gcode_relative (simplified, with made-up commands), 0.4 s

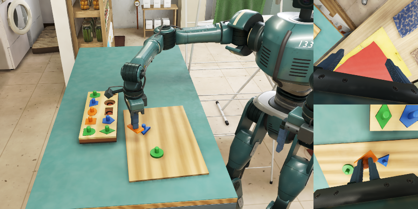R 562 -301 96, 0 -1 -100, -44 -90 1, 15. L 480 254 240, 0 0 -100, 0 100 0, 110. Base. Camera 1133 421 755, -58 -62 -53, -73 69 0

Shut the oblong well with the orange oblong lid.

T1 G91 G1 X-15.3 Y-104.3 Z-0.4 A0.1 B0.1 C-18.9 S11.8
